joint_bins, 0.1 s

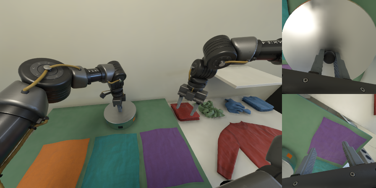R joints 137 51 -124 125 -71 33 36, 403 -322 1043, -10 14 -98, -82 -57 0, 61. L joints 106 -9 -118 60 -71 29 59, 601 4 934, 0 0 -100, 98 -19 0, 23. Torso joints 688. Base. Head -14 37. Camera 134 -21 1398, 77 -20 -61, -25 -97 0

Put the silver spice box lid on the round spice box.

128 128 128 128 128 128 128 142 128 128 128 129 128 127 128 0 128 128 128 128 128 128
